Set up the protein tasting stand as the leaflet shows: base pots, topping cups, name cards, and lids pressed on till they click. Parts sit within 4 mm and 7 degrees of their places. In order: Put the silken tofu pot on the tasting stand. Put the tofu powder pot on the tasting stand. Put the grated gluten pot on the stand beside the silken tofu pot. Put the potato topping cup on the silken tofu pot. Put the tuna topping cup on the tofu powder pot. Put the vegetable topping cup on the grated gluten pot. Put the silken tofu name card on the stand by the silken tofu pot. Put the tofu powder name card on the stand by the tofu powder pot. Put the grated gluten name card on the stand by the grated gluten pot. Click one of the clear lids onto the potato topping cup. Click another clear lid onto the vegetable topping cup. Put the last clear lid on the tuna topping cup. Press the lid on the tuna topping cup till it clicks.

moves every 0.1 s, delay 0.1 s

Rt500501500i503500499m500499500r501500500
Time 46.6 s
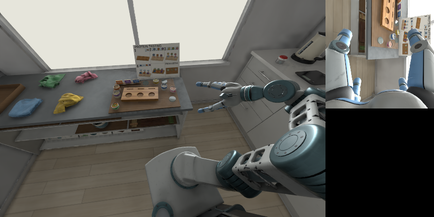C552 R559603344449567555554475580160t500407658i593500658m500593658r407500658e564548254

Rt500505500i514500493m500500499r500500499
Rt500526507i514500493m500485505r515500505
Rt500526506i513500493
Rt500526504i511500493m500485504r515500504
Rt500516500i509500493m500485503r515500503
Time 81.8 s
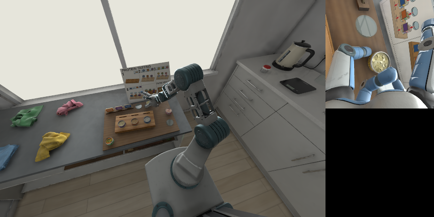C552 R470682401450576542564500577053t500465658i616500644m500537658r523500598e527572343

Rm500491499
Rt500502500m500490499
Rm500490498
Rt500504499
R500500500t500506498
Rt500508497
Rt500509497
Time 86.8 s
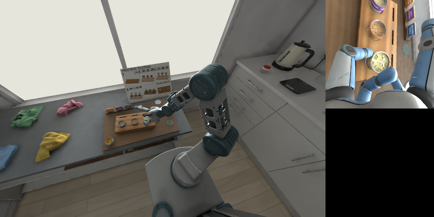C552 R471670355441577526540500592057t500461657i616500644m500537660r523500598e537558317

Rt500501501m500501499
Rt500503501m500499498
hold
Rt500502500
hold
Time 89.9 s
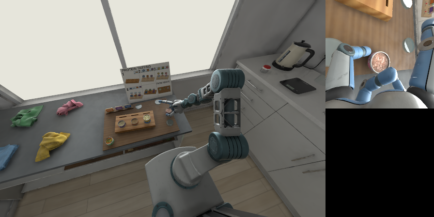C552 R513682380440577523537501593063t500459657i616500644m500541658r523500598e564571335

Rt500509500m500493501
hold
Rm500493501
Rm500491500
Rt500502500m500491499
Rt500503500m500490498
Rt500504499
Rt500506498
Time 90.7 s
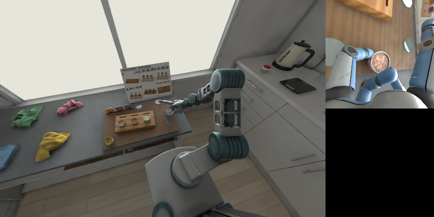C552 R513682380440577523537501593048t500466658i616500644m500533659r523500598e564571335

Rt500508497
Rt500509496
hold
hold
R499488500
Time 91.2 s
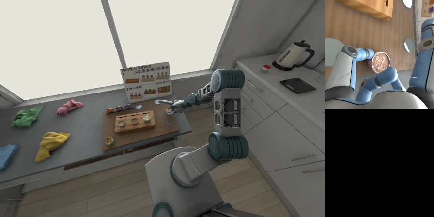C552 R513682380440577523537501593047t500468657i616500644m500534660r523500598e564571335

R498474500
R494461498500499500500
R487455495
R474459490500499500500
R462469486e483482475
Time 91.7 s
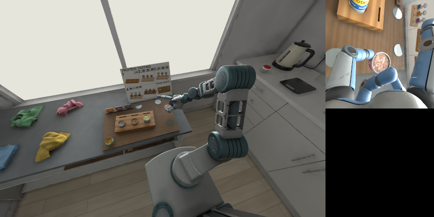C552 R509665379440577523537500593047t500469656i616500644m500535660r523500598e563561325

R453481483e479489482
R451489481500499500500e477492489
R449496480e476494492
R449499480
R449500480
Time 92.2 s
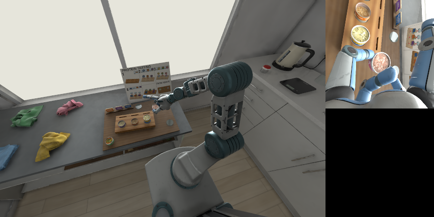C552 R481658368440577522535500594047t500469656i616500644m500535660r523500598e549555316

R449500480
R448500480501499500500
R449500480
R449500480500499500500
R449500480
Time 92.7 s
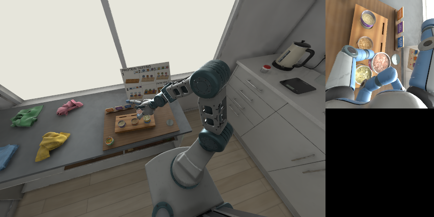C552 R457658359440577522535500594047t500469656i616500644m500535660r523500598e537554316

R449501480
R449502480
R452507481501499500500
R456511483e464514499
R470516488e472516499
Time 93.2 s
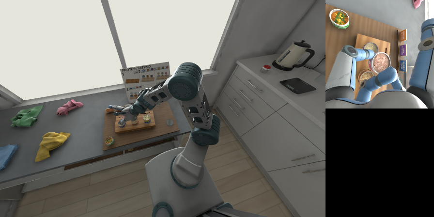C552 R431660348440577521533500594047t500469656i616500644m500535660r523500598e518557316

R484518493e479512501
R495513498
hold
hold
hold
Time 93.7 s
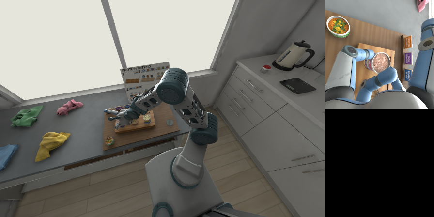C552 R424666346440577522533500594047t500469656i616500644m500535660r523500598e508562317

hold
R500501500
R501503500501500500500
R500505500
R500506500
R500505500
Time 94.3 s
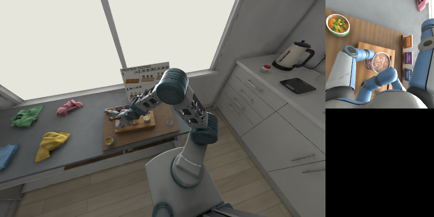C552 R424668346440577522533499594047t500469656i616500644m500535660r523500598e508562317

R500505500
R500506500
R500505500
hold
hold
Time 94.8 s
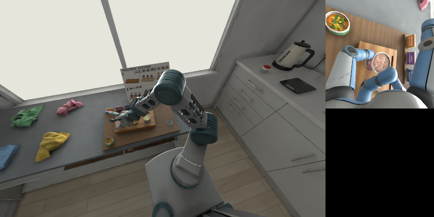C552 R424670346440577522533499594047t500469656i616500644m500535660r523500598e506564317

hold
Rt500494500m500506500
Rt500491500m500509500
Rt500488500
Rt500493500m500505499
Rt500499501m500500499
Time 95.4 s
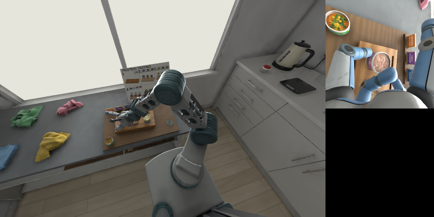C552 R424671345440577522533499594062t500460656i616500644m500541660r523500598e506564317

Rm500498498
hold
hold
hold
R504488498
R507476493
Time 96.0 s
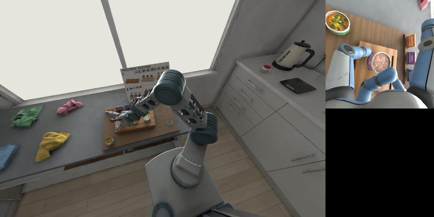C552 R424670346440577522533499594062t500459657i616500644m500541658r523500598e506564317

R503474478500499500500
R494480464500498500500
R484492454499498500500
R479502452499498500500
R477512454
